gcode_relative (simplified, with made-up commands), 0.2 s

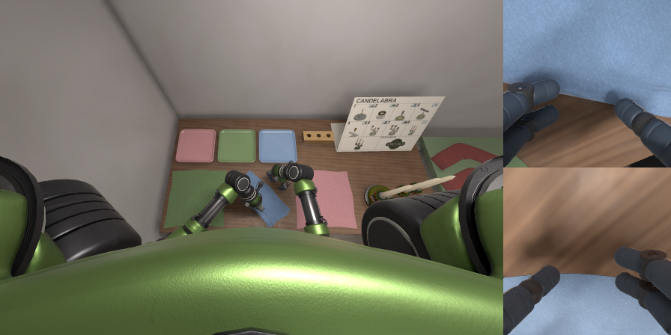R 352 -125 48, -6 3 -100, -63 -78 1, 43, tips 0 -31 146, 12 30 147, -12 30 147. L 247 -2 57, 1 1 -100, -61 -79 -2, 44, tips 0 31 145, 12 -30 147, -12 -30 146. Base. Head 0 69. Camera 87 0 937, 36 0 -93, 0 -100 0

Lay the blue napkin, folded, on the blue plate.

T1 G91 G1 X0.3 Y0.2 Z-0.5 A0.1 B-0.2 C-0.1 S43.6
T2 G91 G1 X1.8 Y-3.1 Z-15.2 A0.1 B0.0 C-0.3 S43.8
